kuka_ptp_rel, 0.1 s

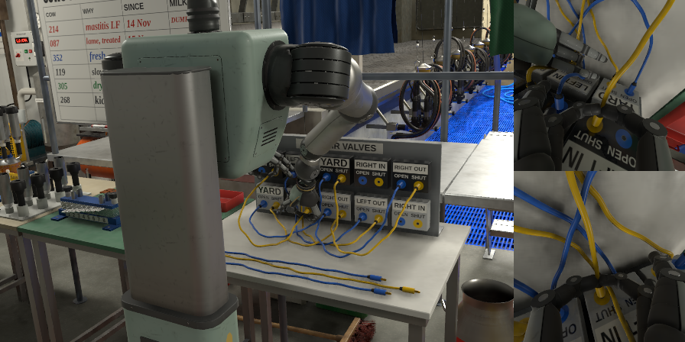R joints 75 -3 -123 55 -29 -9 67, 659 98 39, 41 30 -86, -1 95 32, 0, tips 0 -11 128, 23 78 145, 0 6 131, -23 78 145. L joints 89 42 -111 85 -45 -1 55, 659 214 167, 31 -26 -91, -15 94 -32, 0, tips 0 11 129, 23 -78 145, 0 -4 131, -23 -76 146. Torso joints 834. Base. Camera -842 -633 668, 83 49 -27, 50 -87 -6

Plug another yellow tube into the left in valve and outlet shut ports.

R: PTP_REL {A1 -0.01, A2 -0.02, A3 0.00, A4 -0.06, A5 0.00, A6 0.03, A7 -0.01}
L: GRIP(0.4)
